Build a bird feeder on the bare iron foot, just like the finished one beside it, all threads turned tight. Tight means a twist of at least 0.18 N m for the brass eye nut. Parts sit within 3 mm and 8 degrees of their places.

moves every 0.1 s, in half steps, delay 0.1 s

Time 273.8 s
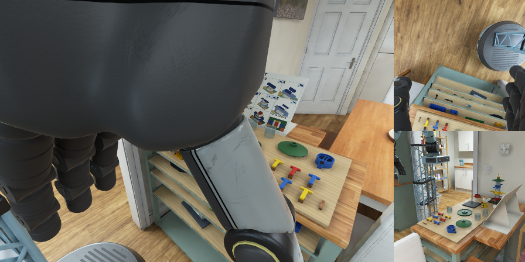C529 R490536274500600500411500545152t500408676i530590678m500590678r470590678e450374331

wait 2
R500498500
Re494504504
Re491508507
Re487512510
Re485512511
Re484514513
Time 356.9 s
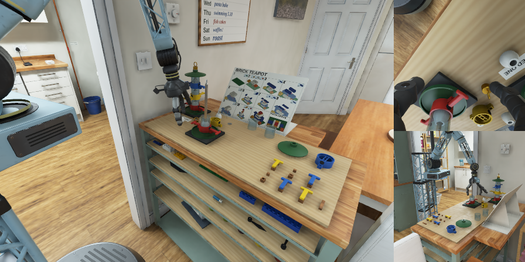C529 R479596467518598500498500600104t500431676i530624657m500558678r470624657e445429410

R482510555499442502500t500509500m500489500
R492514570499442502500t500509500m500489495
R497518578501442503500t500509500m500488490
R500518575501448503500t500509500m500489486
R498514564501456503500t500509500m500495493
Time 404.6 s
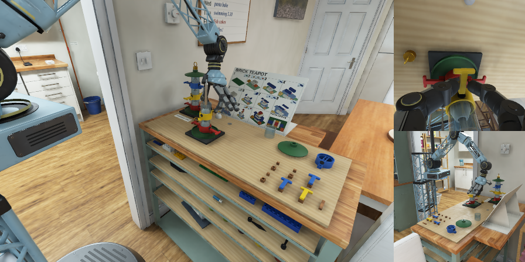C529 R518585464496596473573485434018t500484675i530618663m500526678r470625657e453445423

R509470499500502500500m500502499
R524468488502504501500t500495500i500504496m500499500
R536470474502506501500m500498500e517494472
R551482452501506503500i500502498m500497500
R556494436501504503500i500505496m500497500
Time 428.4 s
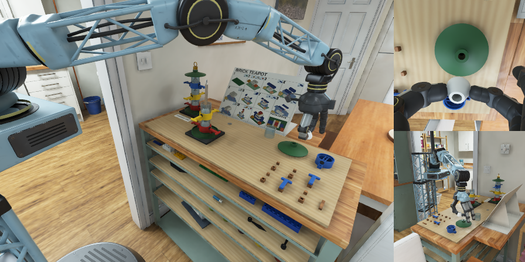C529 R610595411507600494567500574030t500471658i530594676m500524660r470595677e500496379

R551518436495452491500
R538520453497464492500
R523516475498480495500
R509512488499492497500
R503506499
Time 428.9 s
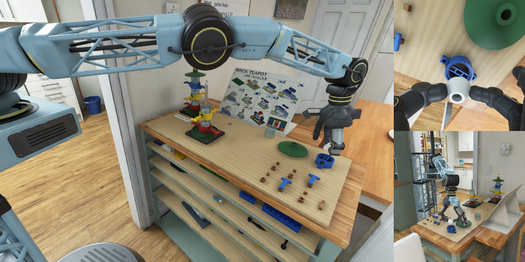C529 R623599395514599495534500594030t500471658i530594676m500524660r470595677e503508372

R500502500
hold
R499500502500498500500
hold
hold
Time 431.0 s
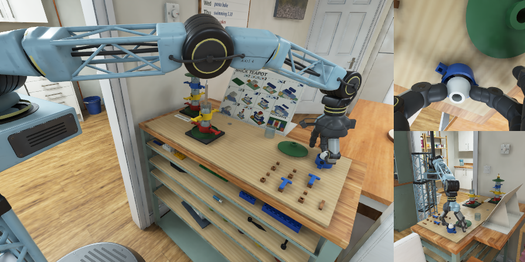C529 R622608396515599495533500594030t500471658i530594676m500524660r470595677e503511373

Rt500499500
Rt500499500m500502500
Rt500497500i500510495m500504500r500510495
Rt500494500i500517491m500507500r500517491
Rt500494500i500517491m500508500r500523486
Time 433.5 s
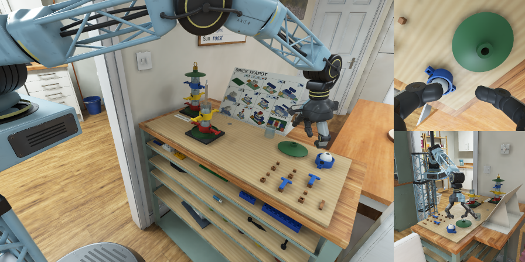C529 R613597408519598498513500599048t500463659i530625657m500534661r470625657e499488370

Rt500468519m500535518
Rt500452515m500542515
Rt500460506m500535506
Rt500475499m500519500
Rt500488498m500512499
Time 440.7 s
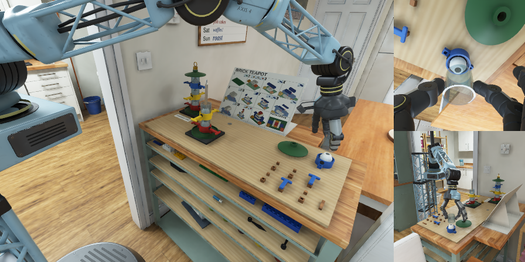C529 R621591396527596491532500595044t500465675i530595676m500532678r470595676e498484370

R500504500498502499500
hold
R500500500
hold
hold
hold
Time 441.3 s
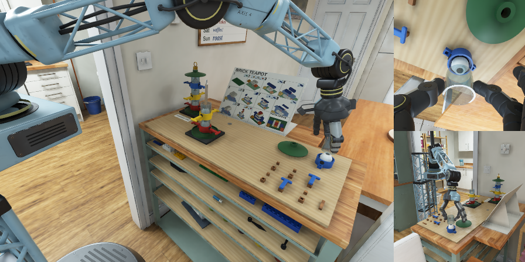C529 R621592396527596490533500594044t500465675i530595676m500532678r470595676e498486370

R497504501499500497500
R497510501498500493500
R497520503498498488500
R497526503498500488500
R495528502498500488500
R497526501497500490500
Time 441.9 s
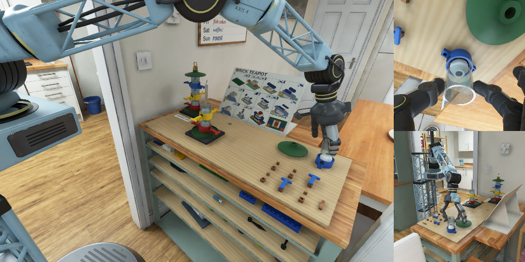C529 R621596396534593489533499594044t500465675i530595676m500532678r470595676e497482372

R497518501
R497512501
R499508502
R497504501
R499502502501500503500
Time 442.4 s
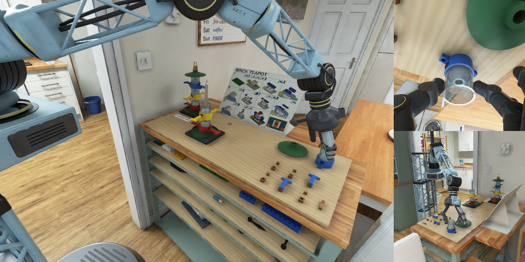C529 R620600396537592488533499594044t500465675i530595676m500532678r470595676e497483374

R501502498502500507500
R503506497503500510500
R504506500504500510500
R503502499503500508500
R501502498502500505500
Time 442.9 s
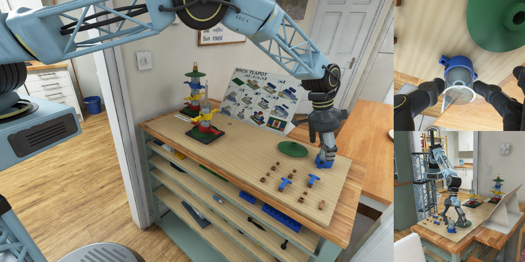C529 R621601396531595490533499594044t500465675i530595676m500532678r470595676e499488371

R501500498501500503500
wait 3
Rt500506499m500490498
Rt500501500m500499500
Rt500499500m500501500
hold
Rt500499500
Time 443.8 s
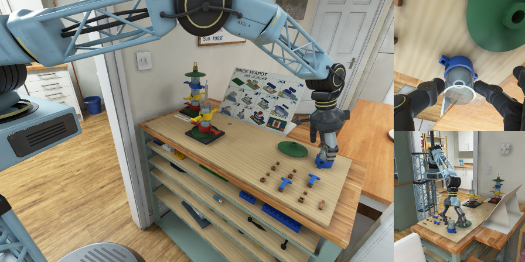C529 R621602396529595491533499594048t500463676i530595676m500534678r470595676e499489371

Rt500499500m500501500
Rt500495500i500502499m500505500r500502499
Rt500490500i500515492m500510500r500516492
R500500500t500488500i500520489m500512500r500519489
Ri500520488r500516490
Ri500515489r500512491
Ri500510492r500512491
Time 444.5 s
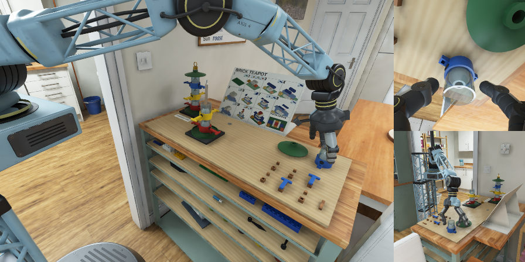C529 R621602396529595491533499594071t500452676i530616664m500546678r470613666e499489371

Ri500507494
Rr500505495
R500500500499502497500r500502498
R497500501498504495500
R497504501496506490500
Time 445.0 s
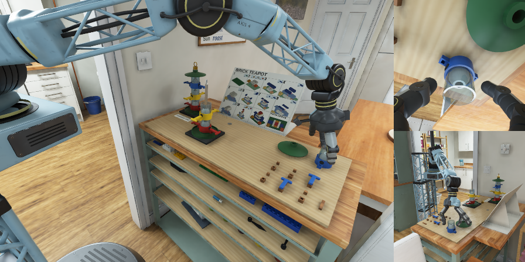C529 R621602396530595490534499594073t500451676i530624657m500547678r470624658e499488372

R497510501493508484500
R495516502491510479500
R494520504488512476500
R495520502489510478500
R497520501490508483500
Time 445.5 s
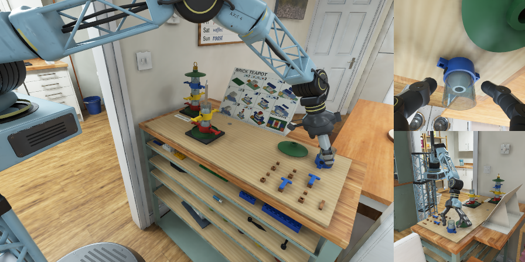C529 R621605396544588481542499591073t500451676i530624657m500547678r470625657e495484384

R498516499492506488500
R499510502495504491500
R497506501
hold
hold
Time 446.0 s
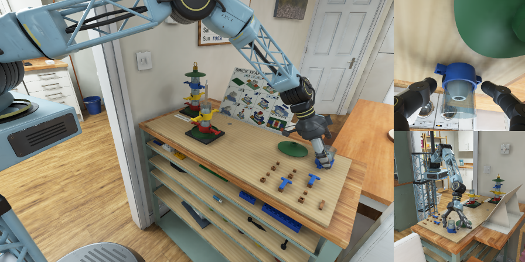C529 R621608396550583475545500589073t500451676i530624657m500547678r470625657e494485392

hold
hold
hold
Rt500504500m500497500
Rt500507500m500493500
Rt500510500m500490500
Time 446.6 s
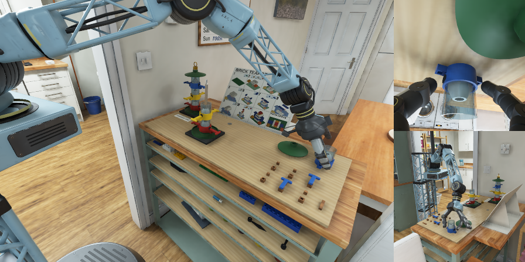C529 R621608396550583475545500589073t500451676i530624657m500547678r470625657e494485392

Rt500511500m500489500
Rt500507499i500498502m500490498r500498502
Rt500514497i500493506m500478494r500493506
Rt500523494m500464488r500493506
Rt500525492i500492506m500462486r500492506
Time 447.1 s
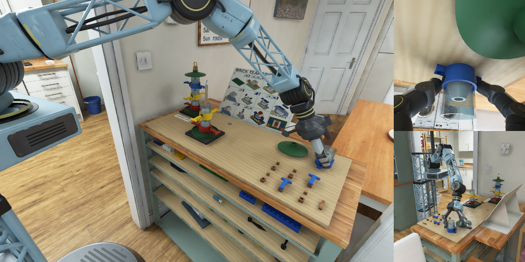C529 R621608396550583475545500589052t500461675i530620661m500536677r470621660e494485392

R500496500t500528491i500492506m500460485r500492506
R500494500i500492506r500492506
R497486501i500492505r500492505
R495476502500502500500t500527492i500492505r500492505
R484462509500506500500i500492505r500492505e486468507
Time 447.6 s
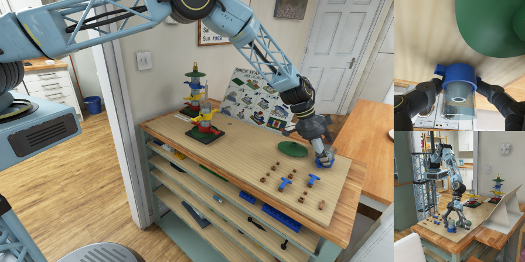C529 R620607396550583475545500589051t500462675i530610669m500536677r470610668e493484392

R467452519498510499500i500492505r500492505e477454519
R450444529498516499500e465442534
R435440539500520500500
R425438543500524500500
R420438546500526500500
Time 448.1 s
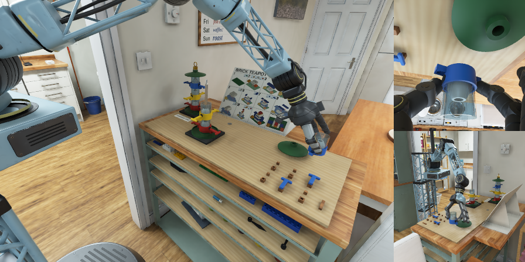C529 R609594403547583469556499583051t500462675i530600675m500536677r470600675e484468400

R419438547497526501500
R419438547497526501500
R419438547499528502500
R417438547499528502500
R419438547499526502500
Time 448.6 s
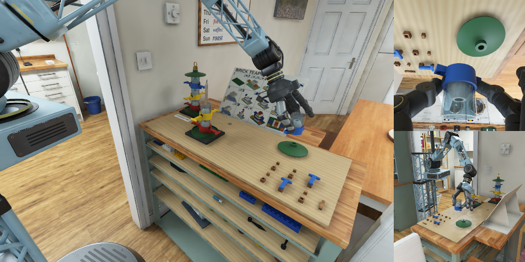C529 R590579413540582460571499570051t500462675i530599675m500536677r470599675e472457410

R420438546497526501500
R419438547498526499500
R419440547497528501500e455468521
R418440545499530502500
R420440544499534502500
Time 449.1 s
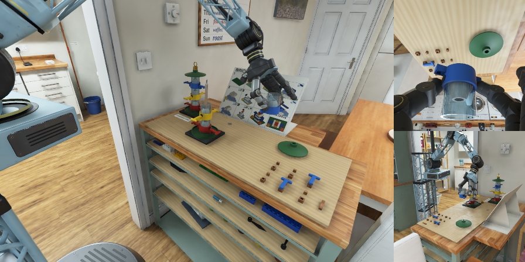C529 R567562426529582451586499550051t500462675i530599675m500536677r470599675e456444418

R416440544499538502500
R415440546499542502500
R416442544499546502500
R415444541501548503500
R415444541501548503500
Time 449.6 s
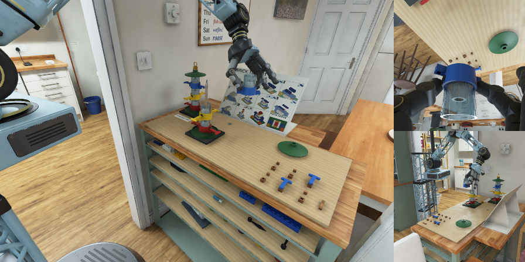C529 R547549436513582445598499522051t500462675i530599675m500536677r470599675e449440422

R413446541499548502500
R414452543499544502500
R411460544501540503500
R414468543501534503500e478486502
R422478540499528502500
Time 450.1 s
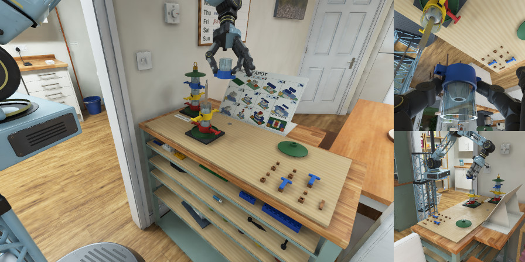C529 R522535448490583445598499480051t500462675i530599675m500536677r470599675e440435424

R440488532499522502500
R459494522501514503500
R477496510501508503500
R490498504
hold
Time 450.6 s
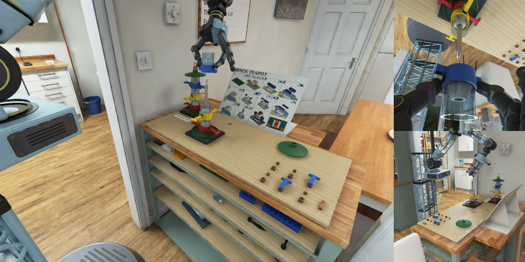C529 R510532453482583447594500467051t500462675i530599675m500536677r470599675e437434425

hold
hold
R500508500
R499518502500498500500
R499530502
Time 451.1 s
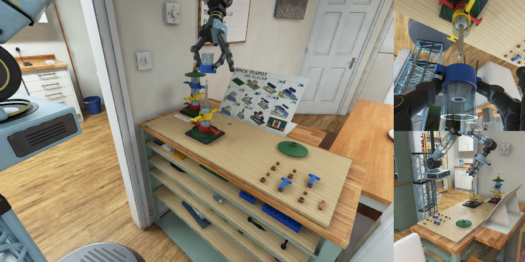C529 R510533454481583447594500467051t500462675i530599675m500536677r470599675e437434425

R499538502500496500500
R500540500
R500536500
R500528500
R500520500
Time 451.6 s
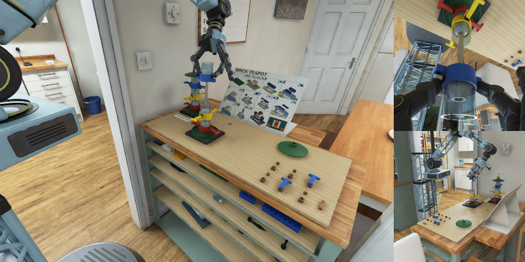C529 R510543454482583447595500469051t500462675i530599675m500536677r470599675e438437427

R500514500
R500512500
R500510500
R500506500
R500502500
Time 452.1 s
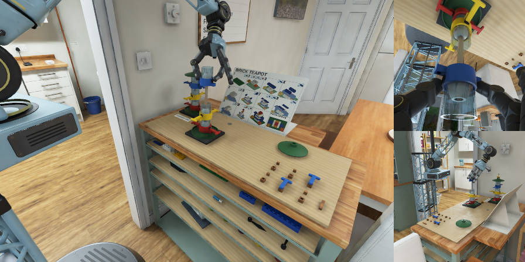C529 R510546454482583447595500469051t500462675i530599675m500536677r470599675e439438429

hold
hold
R500504500
R500510500
R500518500
R500524500
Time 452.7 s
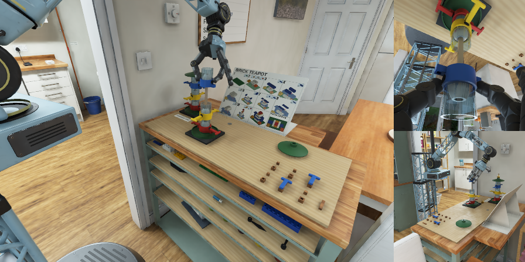C529 R510548454482583447595500469051t500462675i530599675m500536677r470599675e439439429

R498530499
R498536499498498499500
R499548502
R501558503497500501500
R502556501
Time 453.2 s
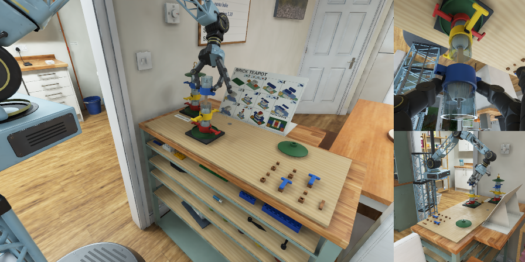C529 R510559454482582446595500469051t500462675i530599675m500536677r470599675e442444433

R502544501497500501500
R499530502
R499520502498500499500
R500512500498500499500
R500506500496500500500
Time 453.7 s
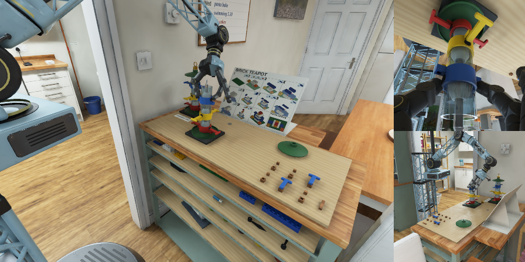C529 R510567454482581444595500469051t500462675i530599675m500536677r470599675e444449436

R500504500495500502500
R500502500495500502500
R500502500
R500502500500500500500
R500504500505500498500
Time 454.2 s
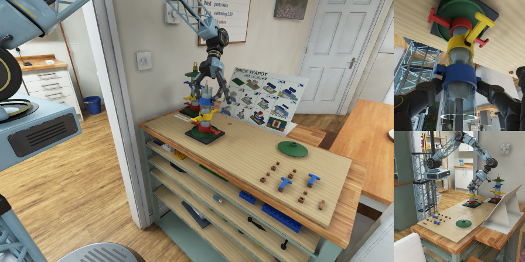C529 R510568455481579441595500469051t500462675i530599675m500536677r470599675e444452437

R499504497510500497500
R499502497510500497500
R499502497508500497500
hold
hold
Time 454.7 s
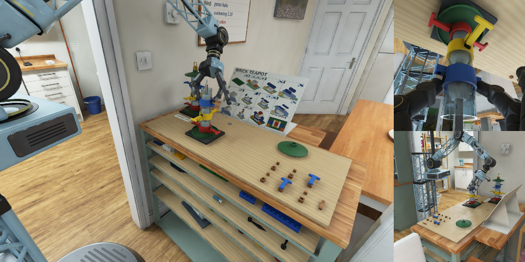C529 R510569454483583447595500469051t500462675i530599675m500536677r470599675e444448435

hold
Rt500521495m500469491
Rt500507499m500489498
Rt500499500m500499500
Rm500500499
Rt500499500m500500499
hold
Rt500497500m500502500
Rt500493500i500508495m500506501r500508495
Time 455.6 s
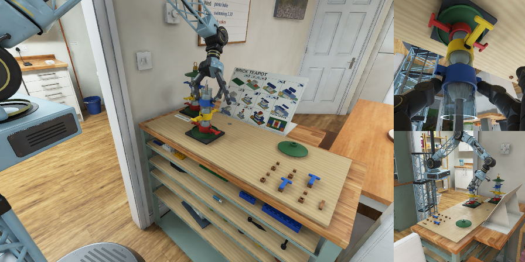C529 R510569454483583447595500469057t500459675i530599675m500539677r470599675e443448435

Rt500492500i500514491m500507501r500514491
Rt500496501i500515490m500504501r500515490
Ri500515489r500515489
R500496504i500512491r500512491
R503492510i500509493r500509493
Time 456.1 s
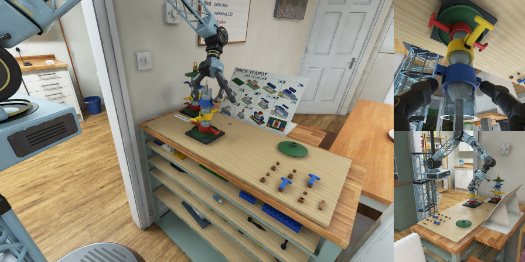C529 R510569454483583447595500469068t500453676i530619661m500545678r470620661e443448435

R507486520i500505496
R510482530i500502498
R513480537
R512480539
R511484532e511516504
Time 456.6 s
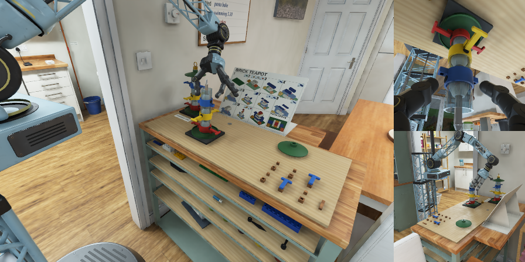C529 R512565461483583447595500469068t500453676i530624657m500545678r470624657e444450436

R508490523
R504496510
Rr500500499
hold
Rr500501499
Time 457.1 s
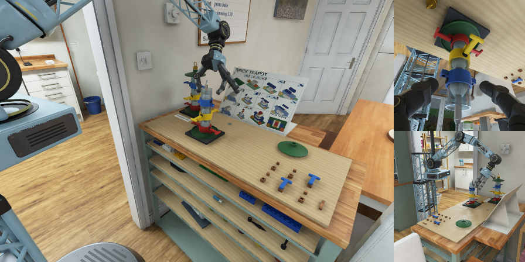C529 R514563465483583447595500469068t500453676i530624657m500545678r470623658e445453437

R503500499t500502500m500498500
R512500498504504500500t500506500m500495500
R525500497507508498500t500509500m500491500
R548504489513512494500t500511500m500489500
R564508480518516492500t500512500m500488500
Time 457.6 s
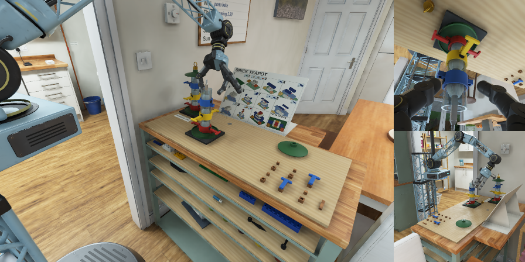C529 R519564465482586451594500465053t500461676i530624657m500537678r470625657e448453435

R571512462518518492500t500512500m500489500
R572518444518518492500t500504499m500495499
R563526424514512493500t500512497i500496504m500483495r500495504
R552528411509508493500t500503500i500501500m500497500r500499500
R545530402505506493500t500503500i500500499m500497500
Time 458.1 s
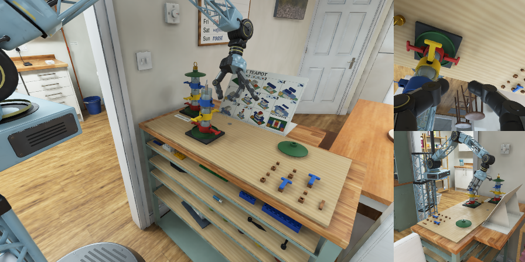C529 R535569449482592465588500453022t500474675i530623658m500520676r470622659e458452425

R544530401505506493500t500511497i500498502m500485495r500497503
R542532398505506493500t500499500i500501499m500501500r500502499
R542530398505506493500t500499501i500505496m500506502
R542532400502506494500i500504496m500510504
R542534400502508494500
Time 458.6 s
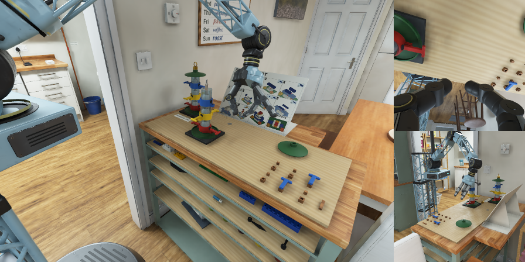C529 R547577424485594470585497448024t500475675i530624658m500522678r470624657e464451414

R540534400503510493500
R536534398505510493500
R534534399505510493500
R535536400505512493500e534508447
R535536400505512493500e535512445
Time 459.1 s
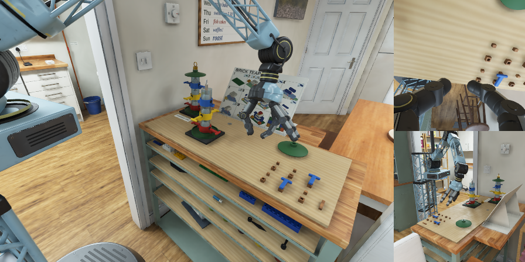C529 R557587398487596474580495440026t500474676i530625657m500523678r470624657e473453403

R536536398503510493500e534514447
R536534398503510493500e533518451
R535534402503512493500e533520451
R532532409503510493500
R528526423502508494500
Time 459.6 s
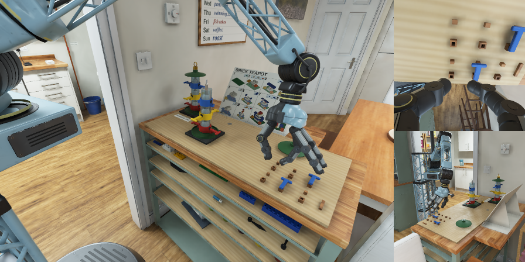C529 R566596373490597479573493432026t500474676i530625657m500523678r470624657e482458389

R520518445501506496500
R511512466501504496500
R506506485
hold
hold
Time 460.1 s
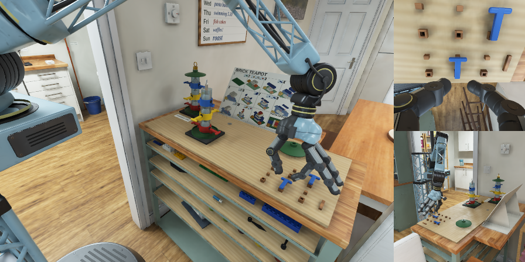C529 R569599364491598480571492430026t500474676i530625657m500523678r470624657e485460385

hold
R498504499
R497510501
R499520502
R499528504
R499534502
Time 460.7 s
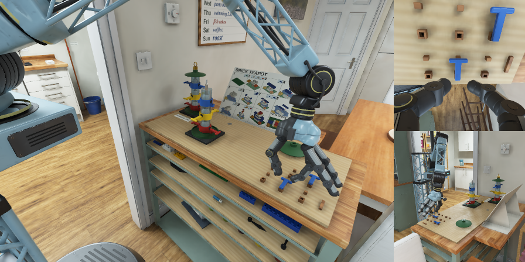C529 R569602365491598480571492430026t500474676i530625657m500523678r470624657e486462385

R497534501
R498528499
R498522499
R500516500
R500510500
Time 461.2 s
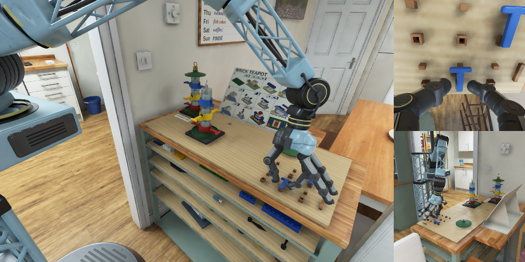C529 R569609365491598480571492430026t500474676i530625657m500523678r470624657e488466386

R500504500
hold
hold
Rt500503500m500496500
Rt500505500m500495500
Rt500505500m500494500
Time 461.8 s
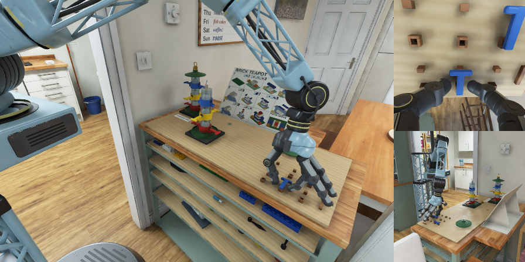C529 R569610365491598480571492430023t500476676i530625657m500521678r470624657e488467386

Rt500505500m500494500
Rt500505500m500494500
Rt500505500m500494500
Rt500505500m500499499
Rt500501500m500497499
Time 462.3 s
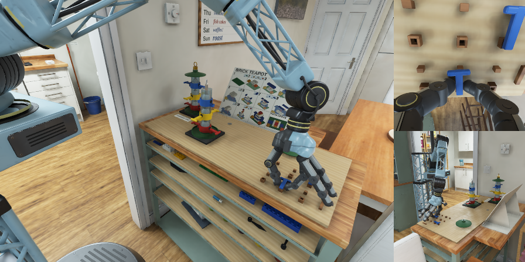C529 R569610365491598480571492430009t500482676i530625657m500515679r470624657e488467386

Rt500509496i500496503m500483492r500498502
Rt500518491i500493506m500468484r500494505
Rt500525487i500492506m500460477r500493506
Rt500524488i500492506r500492506
R499496502i500492506r500492506
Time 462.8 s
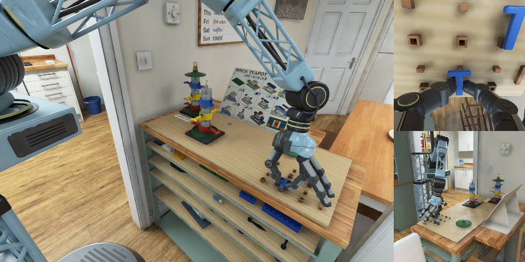C529 R569610365491598480571492430005t500485675i530617663m500513678r470619662e488467386

R499492502i500492505r500492506
R497484503500498500500i500492505r500492505
R493474506i500492505r500492505
R485462516500496500500i500492504r500492505
R473452530500492500500i500492504r500492505
